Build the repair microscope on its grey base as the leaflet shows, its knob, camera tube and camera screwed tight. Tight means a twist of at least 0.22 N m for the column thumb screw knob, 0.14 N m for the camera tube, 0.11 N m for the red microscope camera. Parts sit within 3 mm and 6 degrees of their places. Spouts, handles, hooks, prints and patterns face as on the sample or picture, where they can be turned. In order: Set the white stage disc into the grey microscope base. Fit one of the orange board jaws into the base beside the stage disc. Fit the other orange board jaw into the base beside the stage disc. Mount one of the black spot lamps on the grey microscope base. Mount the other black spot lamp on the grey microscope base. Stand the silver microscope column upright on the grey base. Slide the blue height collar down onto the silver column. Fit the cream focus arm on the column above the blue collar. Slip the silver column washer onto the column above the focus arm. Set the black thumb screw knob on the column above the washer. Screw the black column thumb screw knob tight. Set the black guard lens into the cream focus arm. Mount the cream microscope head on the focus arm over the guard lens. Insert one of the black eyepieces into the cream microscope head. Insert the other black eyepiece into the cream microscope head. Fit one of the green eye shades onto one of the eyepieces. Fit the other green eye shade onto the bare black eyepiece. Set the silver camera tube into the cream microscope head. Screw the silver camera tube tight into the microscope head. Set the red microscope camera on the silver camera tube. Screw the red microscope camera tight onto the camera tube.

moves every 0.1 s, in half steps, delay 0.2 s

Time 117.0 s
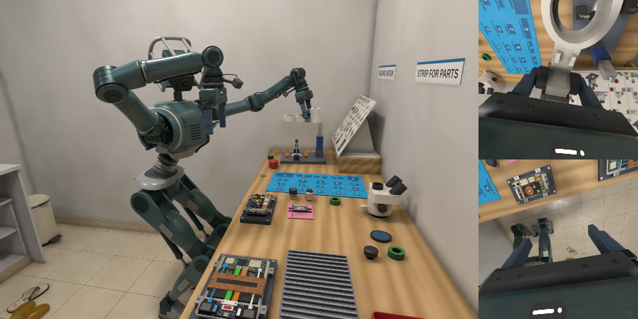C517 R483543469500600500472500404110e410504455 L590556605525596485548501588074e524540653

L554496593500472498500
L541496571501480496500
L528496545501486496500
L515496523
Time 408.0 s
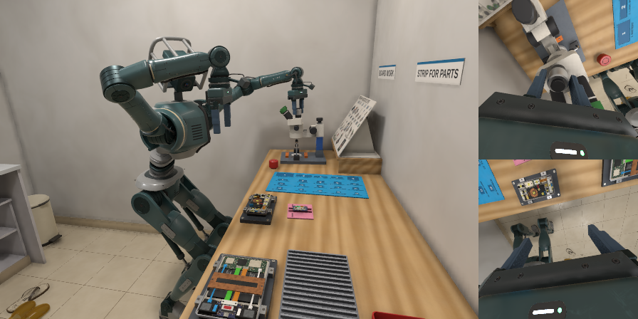C517 R488543471501600500476500403110e415504454 L583556638505600500421504439044e511518663

L500500500500500500460
hold
L500500500500508500500
L500500500502544500500
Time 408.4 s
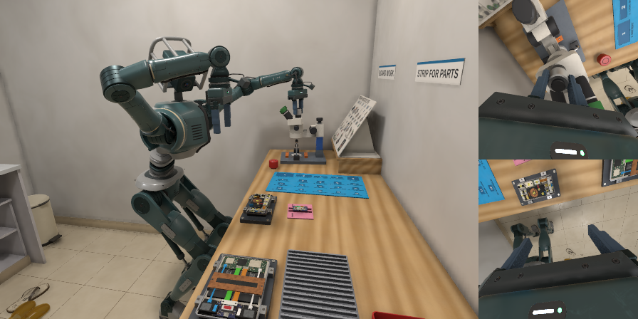C517 R488543471501600500476500403110e415504454 L583556638505600500421504439036e511518663

L500500500502584502500
L500502500504604501500
L498502500504608501500
L498502500504608501500e500502500
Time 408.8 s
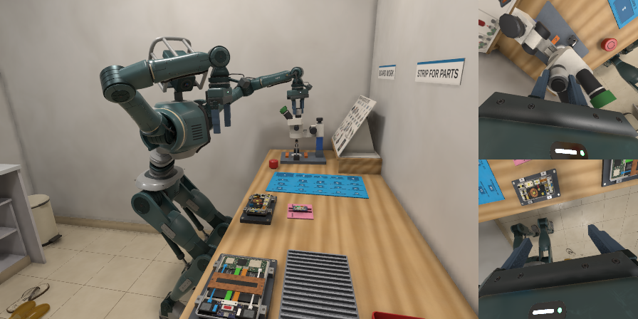C517 R488543471501600500476500403110e415504454 L583556638505600500403504475035e511519663

L500502500504610501500
L500502500504610501500
L498502500504608501500
L498502500506608501500
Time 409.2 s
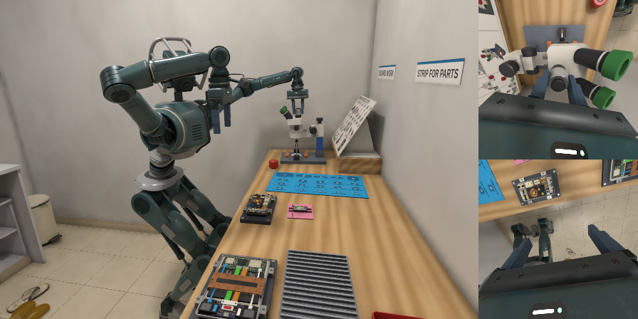C517 R488543471501600500476500403110e415504454 L583556638505600499414505551035e512520663

L498502500506608501500
L500502500506608501500
L500502500504610501500
L498502500504610501500e504498497
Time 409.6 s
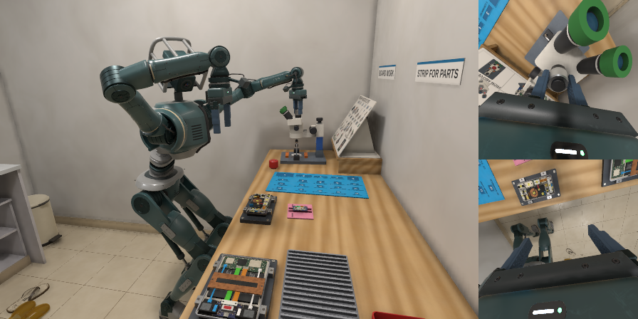C517 R488543471501600500476500403110e415504454 L583556638505600499475502597035e512522664

L498502500506608501500
L498502500506608501500
L498502500506608501500
L500502502506608501500
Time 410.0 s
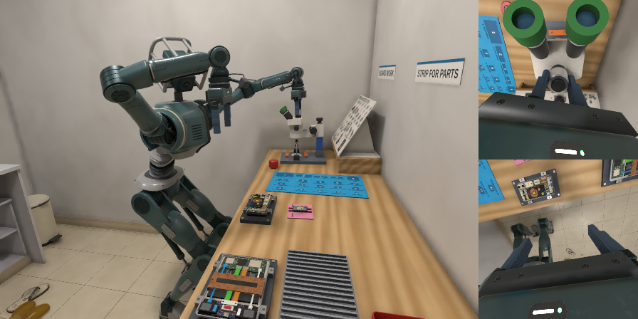C517 R488543471501600500476500403110e415504454 L583556637505600499551498586035e513522664

L500502502506610501500
L500502500504610501500
L498504500504608501500
L498504502506608501500
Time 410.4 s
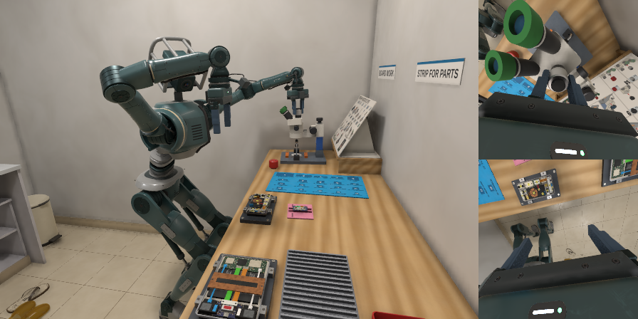C517 R488543471501600500476500403110e415504454 L583557638504600499597496524035e513524664

L500502502506608501500e500496498
L500502502504608501500
L500504500504608501500
L500504500506610501500
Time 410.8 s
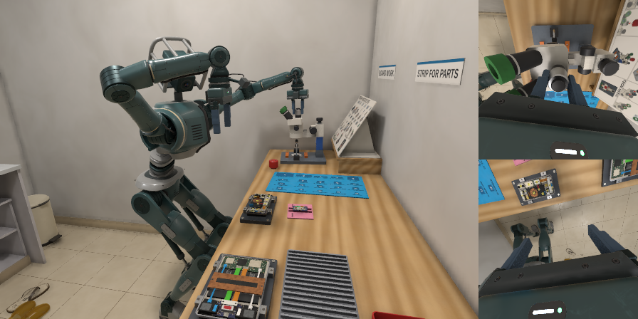C517 R488543471501600500476500403110e415504454 L583557638504600500586496448035e513524664

L500504500506610501500
L500504500506610501500
L500504500504602501500
L500504500504566501500
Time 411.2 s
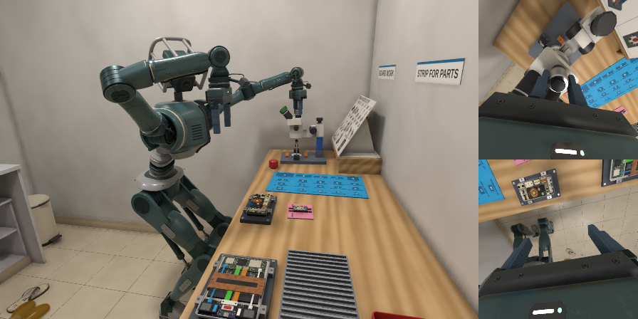C517 R488543471501600500476500403110e415504454 L583557638505600500524499403035e514525664

L500504500502528502500
hold
hold
L502504500502502500510
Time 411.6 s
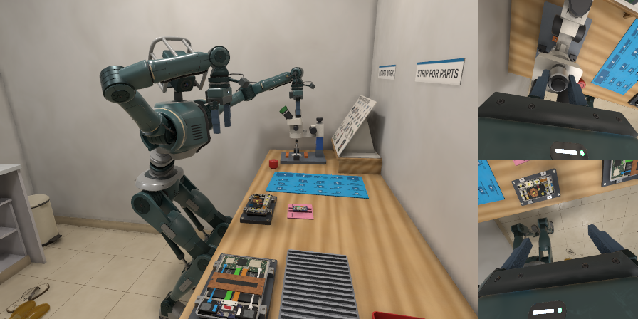C517 R488543471501600500476500403110e415504454 L582557638504600500486500401036e514526664

L502502498
hold
hold
hold
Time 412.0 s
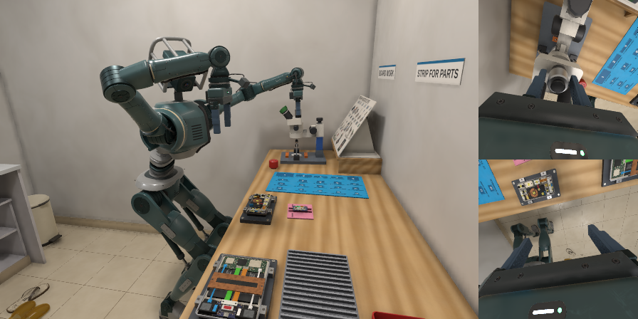C517 R488543471501600500476500403110e415504454 L583557638504600500485501401046e514526664

hold
L500480502498500500500
L500456502498498500531
L493428495498494500500
L483418485500490500500
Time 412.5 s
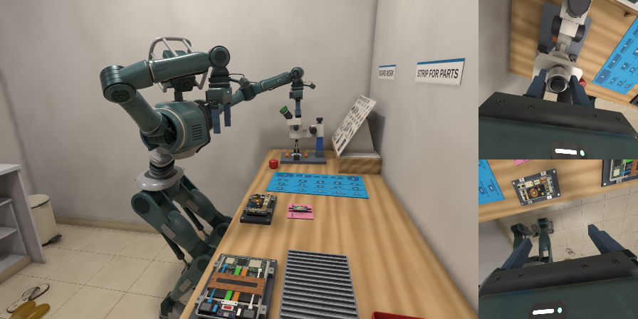C517 R488543471501600500476500403110e415504454 L583556638504600500485501401046e514525664

L458434464500486500500e483462495
L435462444500482502500e471464516
L421484433498482502500e467468527
L418496429498482502500e468474525
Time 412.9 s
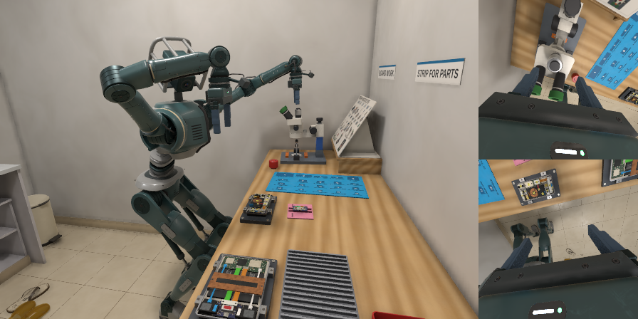C517 R488543471501600500476500403110e415504454 L578541634504600500492500400077e513518660

L417504427498480502500e480488521
L417512427498480502500
L420524431498482502500
L425540436498482500500
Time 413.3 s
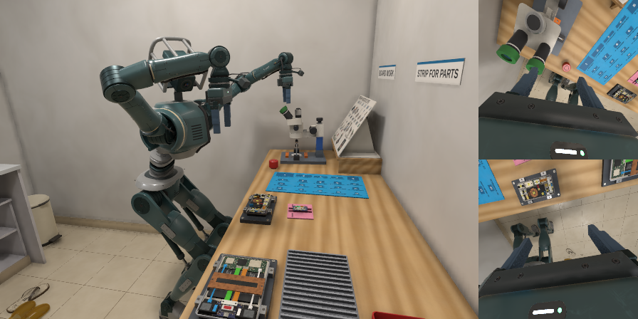C517 R488543471500600500476500403110e415504454 L562539619504600500505500400077e507513664

L443568451498480502500
L461592467498480502500
L480606482498482502500e506530517
L488610490498482502500e505530515
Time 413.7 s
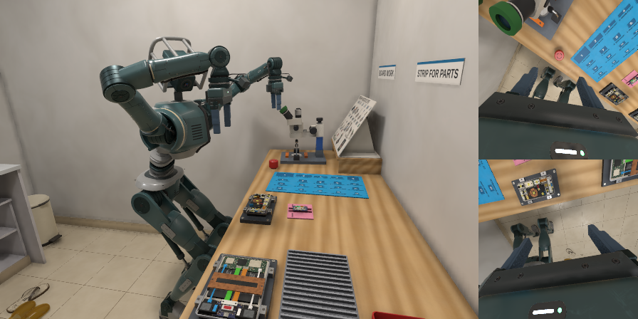C517 R487543471501600500476500403110e415504454 L547547606503600500519499402077e506514667

L495610495498482502500
L498610498498482502500
L500608500500482500500
L498608500500482500500e511534506
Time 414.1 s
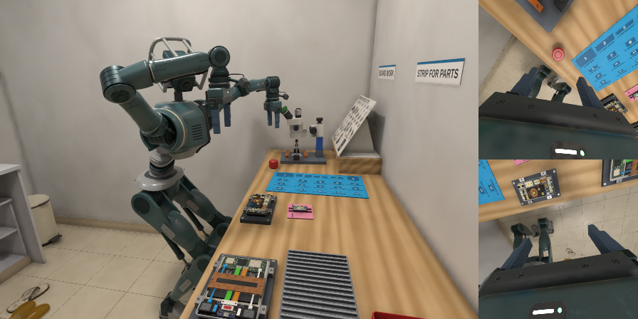C517 R488543471501600500476500403110e415505454 L544570604502600500532499405077e508521670

L498608500500482500500e513532501
L500602500498482500500e514532497
L500578500498486500500
L500548500500492500500
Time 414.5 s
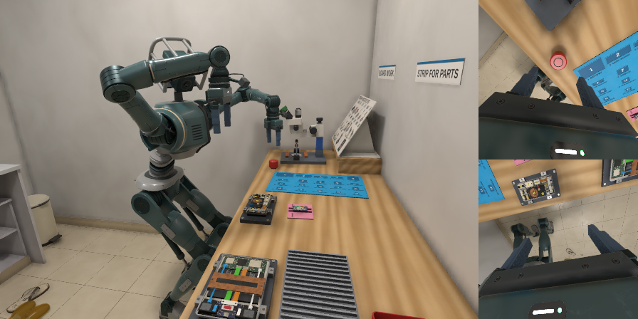C517 R488543471501600500476500403110e415504454 L544593604501600500544499410077e510528671

L500526500500496500500
L500514500
L500506502500498500500
L500502500
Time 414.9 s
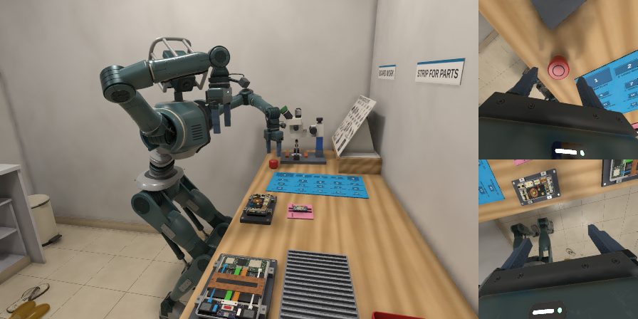C517 R488543471501600500476500403110e415504454 L544605604501600499551499414077e512533670

L500502500
hold
hold
hold
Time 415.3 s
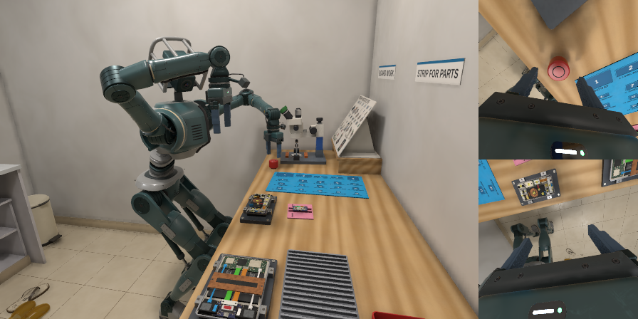C517 R488543471501600500476500403110e415504454 L544606604501600499552499414077e512533670

L500518498
L499538496
L499550496
L500546498
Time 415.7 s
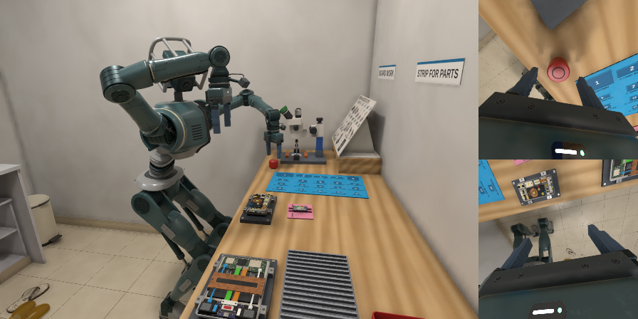C517 R488543471501600500476500403110e415504454 L544608603501600499551499414077e513534670

L500538500
L500528500
L500514500
hold
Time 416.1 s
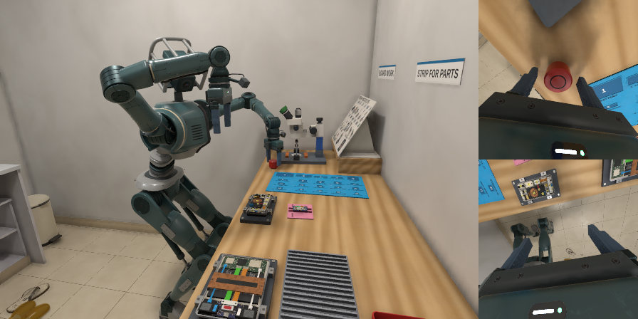C517 R488543471501600500476500403110e415504454 L544617603501600499552499414077e515538669

L500500500
hold
L500500500500500500460
L500500500500500500460
L500500500500500500460
hold
L500500500500500500460
L500500500500500500460
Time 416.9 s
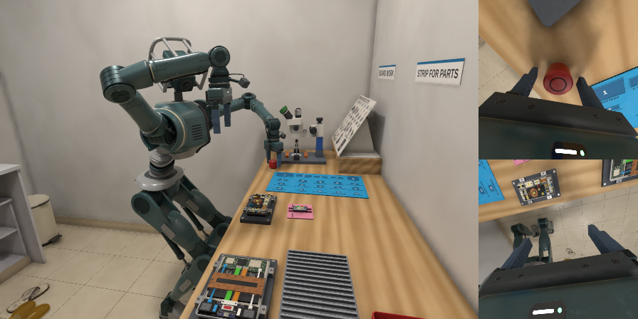C517 R488543471501600500476500403110e415504454 L544619603501600499552499414073e515538669

L500500500500500500460
L500500500500500500490
L500500500500500500490
L500500500500500500490
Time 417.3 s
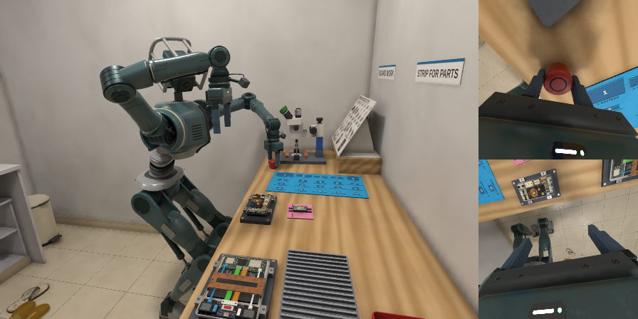C517 R488543471501600500476500403110e415504454 L544619603501600499552499414049e515538668

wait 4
L500480500
L500456500e493478504
L502432498500492500500e488466509
L500416498500482500500e487464505
L500410500500472500500e485466507
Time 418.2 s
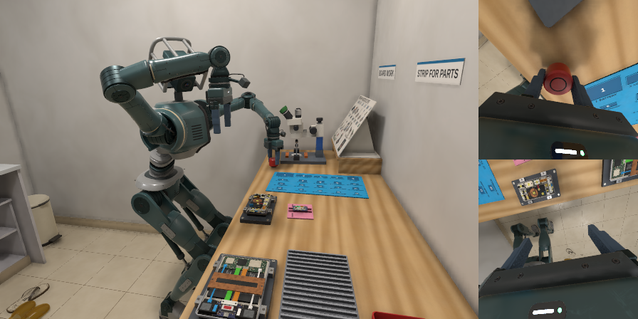C517 R488543471501600500476500403110e415504454 L544614603501600499552499414049e514537669

L500412500500466500500e485466505
L502414500500462500500e486466503
L500416500500460500500e486466501
L500414500500460500500e485466499
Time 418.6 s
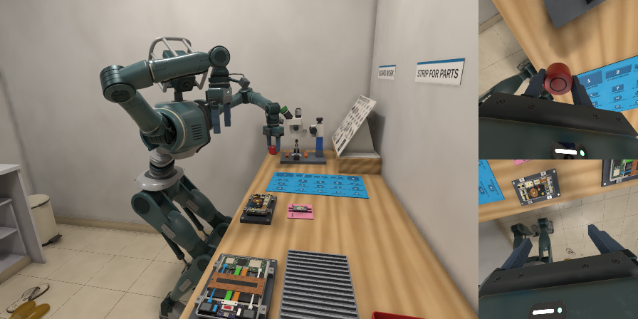C517 R488543471501600500476500403110e415504454 L544596603501600499566498425049e511529670

L500414500500462500500e487466495
L502414500500462500500e486464493
L502414500500462500500
L500416500500462500500
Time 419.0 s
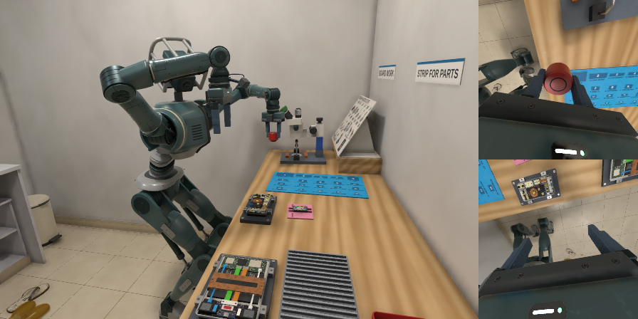C517 R488543471500600500476500403110e415505454 L544578603501600499585498447049e508522670

L500416500500460498500
L502414500500460498500
L504414501500462500500e486460482
L508416507500462500500e486460481
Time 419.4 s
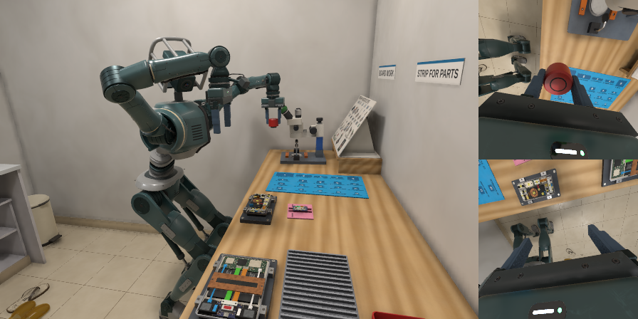C517 R488543471501600500476500403110e415504454 L544561603502600499596498473049e505515668

L513418512500462500500e486466481
L523426520500462498500
L534434528500462498500
L545450540500462500500
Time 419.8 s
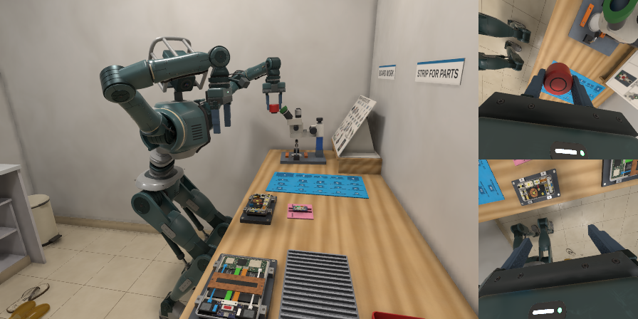C517 R488543471501600500476500403110e415504454 L545543604502600499600498501049e503507664

L555466550500460500500
L560482555500460498500
L563492556500462498500
L563498556500462498500
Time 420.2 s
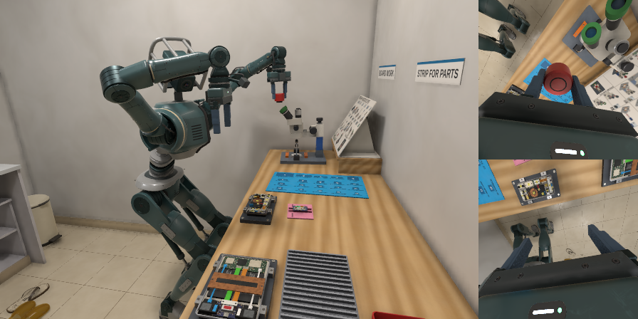C517 R488543471501600500476500403110e415504454 L554532612502600499595498530049e502505661

L565500556500462498500
L565502556500462498500
L562506554500462500500
L560514553500462500500
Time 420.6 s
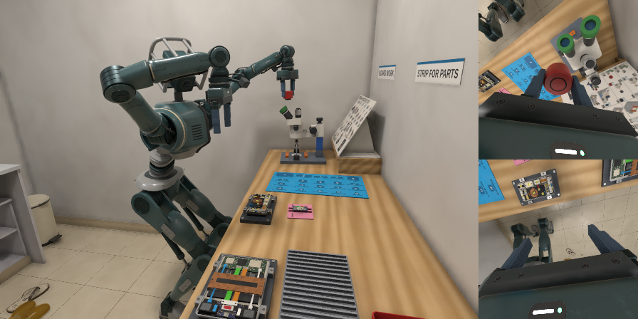C517 R488543471501600500476500403110e415504454 L567531625503600499583498555049e506506658

L553522548500462498500
L535530531502470498500
L517532513502478498500
L505526503500486498500e497502517
